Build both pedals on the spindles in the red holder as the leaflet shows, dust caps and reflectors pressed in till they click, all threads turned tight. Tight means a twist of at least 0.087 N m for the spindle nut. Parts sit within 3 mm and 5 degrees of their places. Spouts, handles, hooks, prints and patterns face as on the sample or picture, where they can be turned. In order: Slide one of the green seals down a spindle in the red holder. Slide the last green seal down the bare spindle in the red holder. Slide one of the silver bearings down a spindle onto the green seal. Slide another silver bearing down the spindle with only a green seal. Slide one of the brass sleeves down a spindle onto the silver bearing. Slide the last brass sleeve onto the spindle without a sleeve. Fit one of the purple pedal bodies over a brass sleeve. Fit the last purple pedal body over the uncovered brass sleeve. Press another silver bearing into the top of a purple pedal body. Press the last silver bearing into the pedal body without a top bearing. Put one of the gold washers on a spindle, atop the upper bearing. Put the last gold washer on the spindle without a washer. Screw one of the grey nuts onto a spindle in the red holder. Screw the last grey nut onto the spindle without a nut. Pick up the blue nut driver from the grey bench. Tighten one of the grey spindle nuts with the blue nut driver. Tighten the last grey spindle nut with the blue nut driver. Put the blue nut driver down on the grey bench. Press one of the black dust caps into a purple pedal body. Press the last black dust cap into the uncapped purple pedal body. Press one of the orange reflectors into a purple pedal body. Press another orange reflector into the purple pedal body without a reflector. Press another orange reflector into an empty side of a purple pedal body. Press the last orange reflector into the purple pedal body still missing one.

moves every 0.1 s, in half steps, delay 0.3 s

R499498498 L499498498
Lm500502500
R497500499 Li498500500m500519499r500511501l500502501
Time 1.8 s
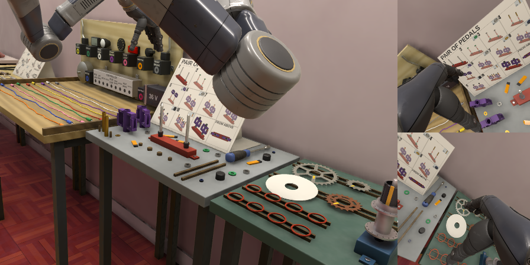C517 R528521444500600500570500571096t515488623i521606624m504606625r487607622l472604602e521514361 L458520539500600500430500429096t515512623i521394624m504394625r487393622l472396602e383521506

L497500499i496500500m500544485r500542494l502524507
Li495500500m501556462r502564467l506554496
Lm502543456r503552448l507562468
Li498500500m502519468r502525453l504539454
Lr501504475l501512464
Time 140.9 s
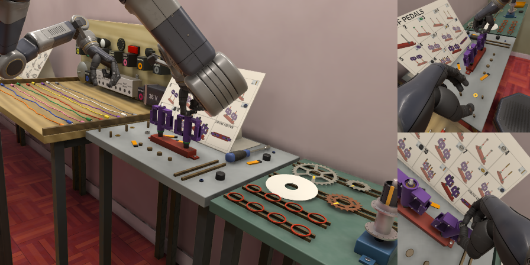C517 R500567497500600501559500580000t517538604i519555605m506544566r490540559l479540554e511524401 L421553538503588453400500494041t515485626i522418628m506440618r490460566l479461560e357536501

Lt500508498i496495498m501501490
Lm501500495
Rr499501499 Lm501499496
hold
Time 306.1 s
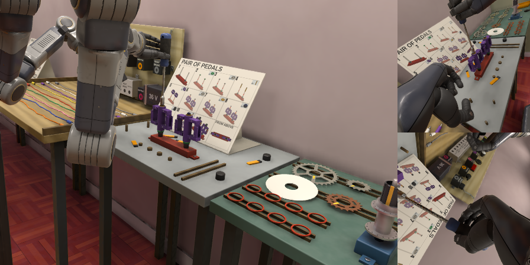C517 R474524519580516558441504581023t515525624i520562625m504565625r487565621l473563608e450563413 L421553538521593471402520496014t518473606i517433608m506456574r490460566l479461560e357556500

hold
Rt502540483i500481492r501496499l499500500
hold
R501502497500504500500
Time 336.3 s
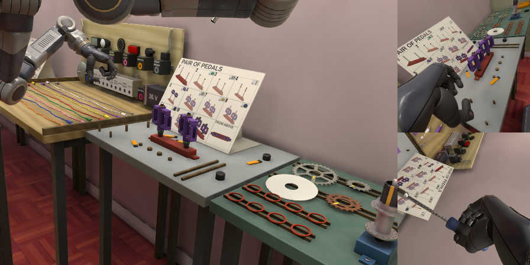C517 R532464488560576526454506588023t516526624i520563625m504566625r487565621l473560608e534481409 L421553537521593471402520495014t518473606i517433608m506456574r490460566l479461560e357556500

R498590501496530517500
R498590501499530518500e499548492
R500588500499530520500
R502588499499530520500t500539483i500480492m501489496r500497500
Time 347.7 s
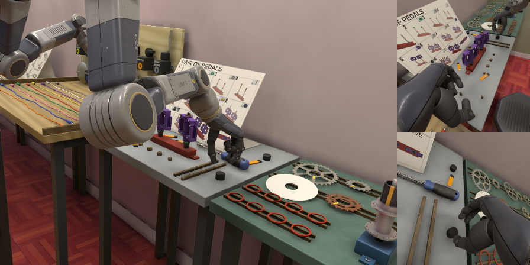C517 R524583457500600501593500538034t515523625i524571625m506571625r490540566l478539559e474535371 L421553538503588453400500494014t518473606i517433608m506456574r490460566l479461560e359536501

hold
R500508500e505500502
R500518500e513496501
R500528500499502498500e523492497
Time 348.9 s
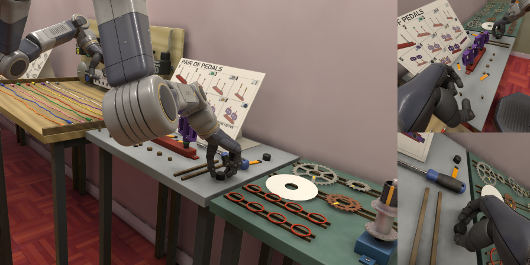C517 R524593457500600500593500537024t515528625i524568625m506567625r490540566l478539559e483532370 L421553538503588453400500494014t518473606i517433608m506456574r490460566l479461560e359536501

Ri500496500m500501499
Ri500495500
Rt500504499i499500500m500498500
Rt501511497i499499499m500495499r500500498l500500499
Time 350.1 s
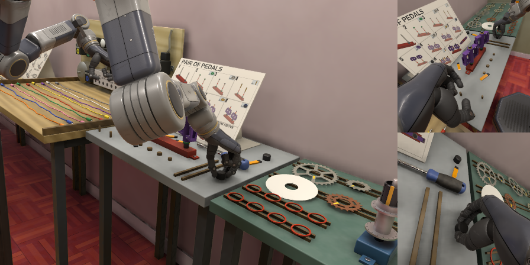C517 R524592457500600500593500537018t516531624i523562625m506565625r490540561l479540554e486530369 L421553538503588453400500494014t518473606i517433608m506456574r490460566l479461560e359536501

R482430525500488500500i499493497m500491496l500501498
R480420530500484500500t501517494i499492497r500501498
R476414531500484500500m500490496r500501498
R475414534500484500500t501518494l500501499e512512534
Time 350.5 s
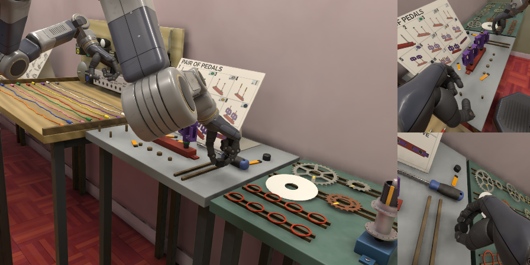C517 R522580461500600500590500543018t515531624i523562625m506565625r490540558l479540552e490529370 L421553538503588453400500494014t518473606i517433608m506456574r490460566l479461560e359536501

R474420537500484500500t501519494r500501499e508518546
R470432543500484500500t501521493i499491497m500489495r500502499e517514553
R464450554500484500500e526508563
R459468562500484500500e528504568
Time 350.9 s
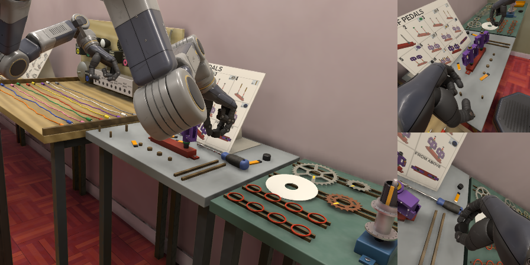C517 R517562469500600500584500554017t515531624i524562625m506565625r490541556l478541551e493531378 L421553538503588453400500494014t518473606i517433608m506456574r490460566l479461560e359536501

R453484571502484499500e526502574
R449494577502484499500e525498576
R453498569500484500500e522494571
R459498558502486499500e516492560
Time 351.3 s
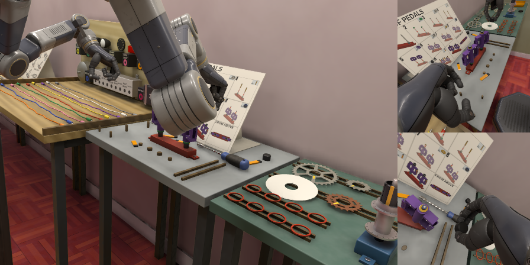C517 R508554482500600500577500564017t515531624i524561625m507565625r490543556l478542551e499532393 L421553538503588453400500494014t518473606i517433608m506456574r490460566l479461560e359536501

R470500543502492499500e511494543
R480500525502494499500
R491498510
hold
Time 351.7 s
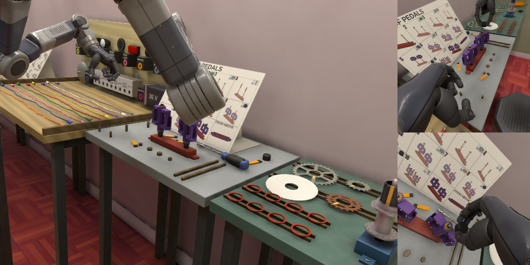C517 R500554496501600500571500571017t515531624i524561625m507565625r490543556l478542551e503530406 L421553538503588453400500494014t518473606i517433608m506456574r490460566l479461560e359536501

hold
hold
R499504498
R497508497499500498500
R497512497498500496500
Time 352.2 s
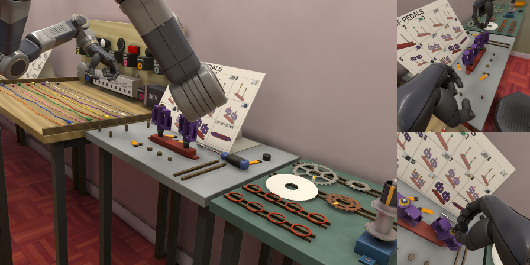C517 R499554497501600500570499572017t515531624i524561625m507565625r490543556l478542551e503530408 L421553538503588453400500494014t518473606i517433608m506456574r490460566l479461560e359536501

R497516497498500496500
R498516496
R500516496
R501516497
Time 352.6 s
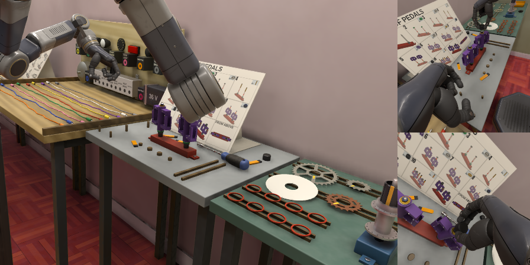C517 R498556497502600500570499572017t515531624i524561625m507565625r490543556l478542551e502531407 L421553538503588453400500494014t518473606i517433608m506456574r490460566l479461560e359536501

R499514498
R499510498
R499506498
hold
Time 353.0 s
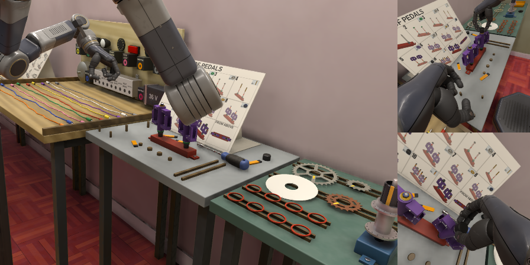C517 R498560497503600499570499572017t515531624i524561625m507565625r490543556l478542551e501532406 L421553538503588453400500494014t518473606i517433608m506456574r490460566l479461560e359536501

hold
Rt503531487i497487495m499483492
Rt505538482i496483493m498479490
R499502498t505539481i497482493r499500500
R499506498i497482493m499479489
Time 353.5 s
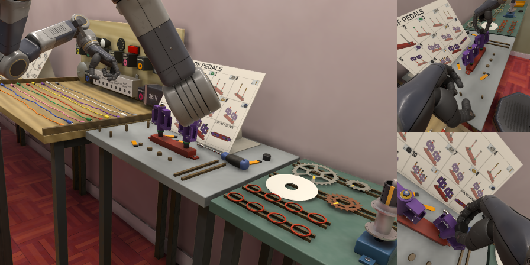C517 R498561497503600499570499572017t515531624i524561625m507565625r490543556l478542551e501532405 L421553538503588453400500494014t518473606i517433608m506456574r490460566l479461560e359536501

R501510497
R501512497
R499516498
hold
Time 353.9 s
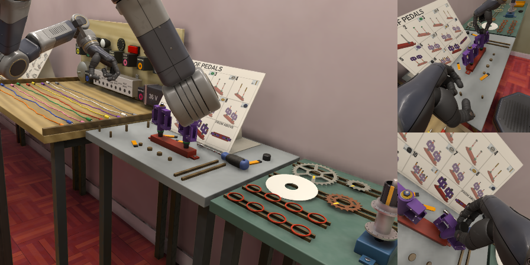C517 R498561497503600500570498572015t517532624i524560624m505564624r490543556l478542551e500532405 L421553538503588453400500494014t518473606i517433608m506456574r490460566l479461560e359536501

R498512496t502538481i497483493
R501506497
R501502497
R499498498500498500500
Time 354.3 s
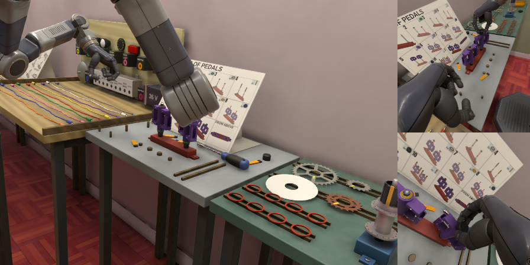C517 R498562497503600500570498572015t517532624i524560624m507564624r490543556l478542551e500532405 L421553537503588453400500494014t518473606i517433608m506456574r490460566l479461560e359536501

R498498496500482500500e514490488
R498500496499466498500
R500500496499458498500
R500498496500460500500
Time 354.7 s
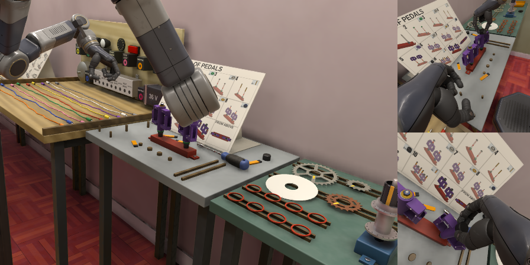C517 R498562497503600499568499573015t517532624i524560624m507564624r490543556l478542551e501531404 L421553538503588453400500494014t518473606i517433608m506456574r490460566l479461560e359536501

R501500497500476500500
R501500497500492500500
Rt501538481m498479490
hold
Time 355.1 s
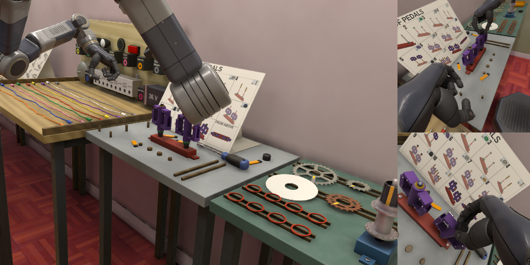C517 R498561497503600500545499589015t517532624i524560624m507564624r490543556l478542551e506528399 L421553538503588453400500494014t518473606i517433608m506456574r490460566l479461560e359536501

Rt500529488i498487496m499484493
R501500497500500500500t500510497i499496499m501494498
Rt501499500i500501500m502500500
Rt501498500i500502500m501502500
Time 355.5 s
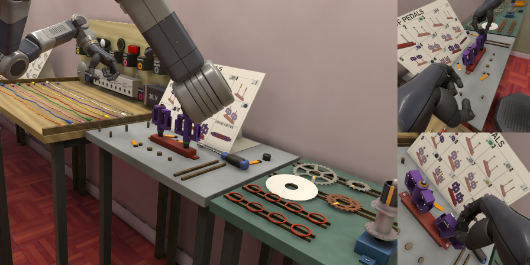C517 R498561497503600499543499590015t516532624i523560624m505564625r490543556l478542551e506528399 L421553538503588453400500494014t518473606i517433608m506456574r490460566l479461560e359536501

Rt501497500i500503500m501503500
Rt500497500i500504500m501504500
Rt499491500i500509500m500508500r500498504l500499504
R499500498t499493500i500509500m499505500r500499504l500499503
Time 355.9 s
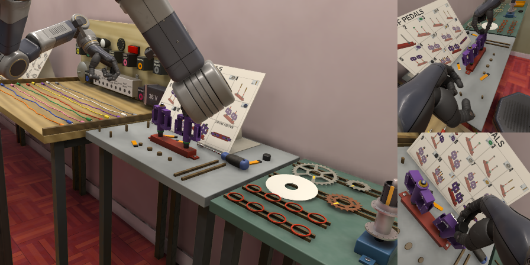C517 R498561497503600499543499590020t516529624i524563625m507566625r490543556l478542551e506528399 L421553538503588453400500494014t518473606i517433608m506456574r490460566l479461560e359536501

Rt499496500i500505500m499501500r500498507l501498506
Rl500500503
Rr500500504l500500503
Rr500500502l500500502
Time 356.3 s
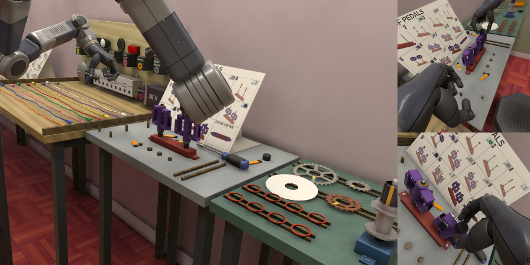C517 R498562497503600499543499590035t516522624i524572625m507573625r490541559l478541554e506528399 L421553538503588453400500494014t518473606i517433608m506456574r490460566l479461560e359536501

Rr500500502
hold
R499498498r500500502l501500501
R499492498
R501484497
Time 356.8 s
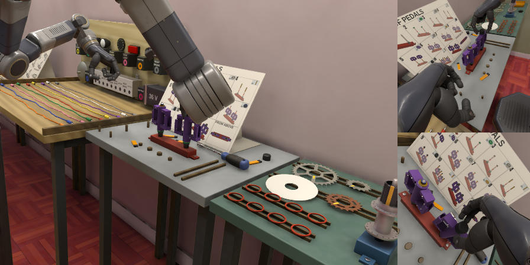C517 R498562497503600499543499590034t515522624i524572625m506571625r490541565l478540558e506528399 L421553538503588453400500494014t518473606i517433608m506456574r490460566l479461560e359536501

R509474490l500499501
R520466481500498500500e519482488
R538460471e522476474
R555460465501498502500e520476464
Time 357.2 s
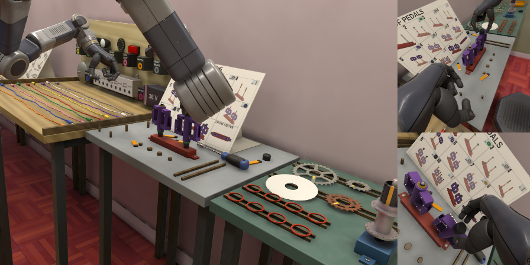C517 R499558496503600499543499590034t515522624i524572625m506571625r490541566l479539559e507527399 L421553538503588453400500494014t518473606i517433608m506456574r490460566l479461560e359536501

R568466466e521476461
R580476474500496500500e521472466
R587488486500496500500e519472477
R590502498501498502500e519476488
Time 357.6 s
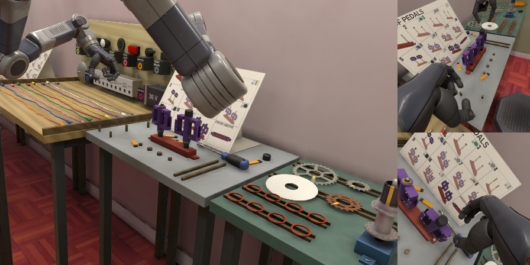C517 R510550490503600500542499591034t515522624i524572625m506571625r490541566l478539560e511522392 L421553538503588453400500494014t518473606i517433608m506456574r490460566l479461560e359536501

R587518506501498502500
R581532512500498500500
R574548517500496500500
R568558520
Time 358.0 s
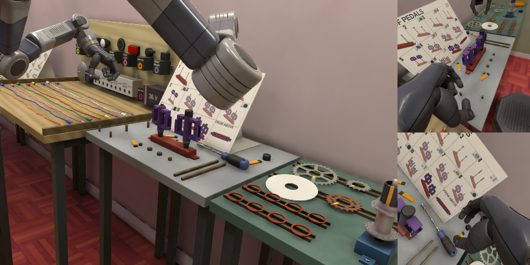C517 R530551489501600500540500592034t515522624i524572625m506571625r490541566l478539560e515517388 L421553538503588453400500494014t518473606i517433608m506456574r490460566l479461560e359536501

R565564521502498499500
R563568522502498499500
R565568521500498500500e511492543
R563566522500496500500e512488551
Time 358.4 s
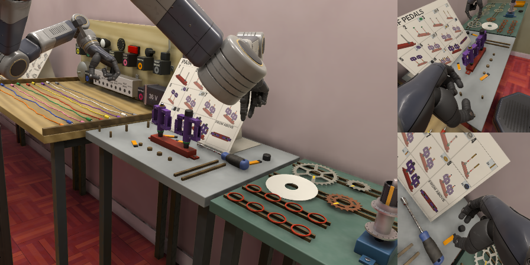C517 R546563494501600500538500593034t515522624i524572625m506571625r490541566l478539560e517516394 L421553538503588453400500494014t518473606i517433608m506456574r490460566l479461560e359536501

R558560520e507494553
R548552517502498499500e503496550
R533536512
R517522506
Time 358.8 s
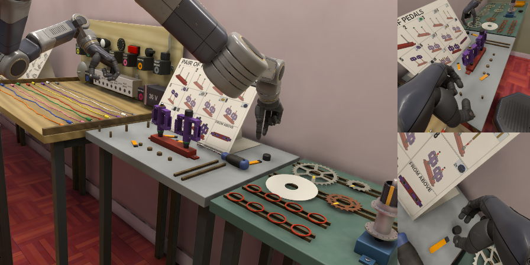C517 R560577498500600499536500593034t515522624i524572625m506571625r490541566l478539560e519515404 L421553538503588453400500494014t518473606i517433608m506456574r490460566l479461560e359536501

R507510501
hold
hold
hold
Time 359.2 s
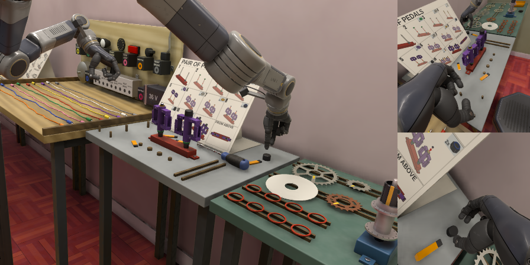C517 R565583500500600500535500594034t515522624i524572625m506571625r490541566l478539560e519514410 L421553538503588453400500494014t518473606i517433608m506456574r490460566l479461560e359536501

R497508497
R497518499
R496526500
R496532500
R497530499
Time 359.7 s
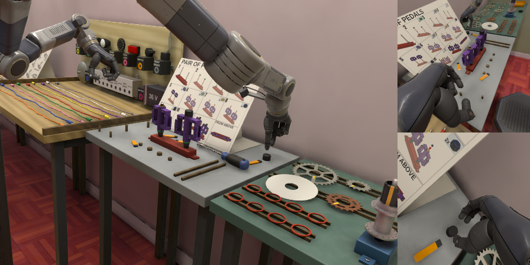C517 R565585500500600500535500594034t515522624i524572625m506571625r490541566l478539560e519515411 L421553538503588453400500494014t518473606i517433608m506456574r490460566l479461560e359536501

R499524498t500504500i500497500m500496500
R499516498t500505500i500496500
R498510496m500495500
R497502499t499504500i500496500m500495500
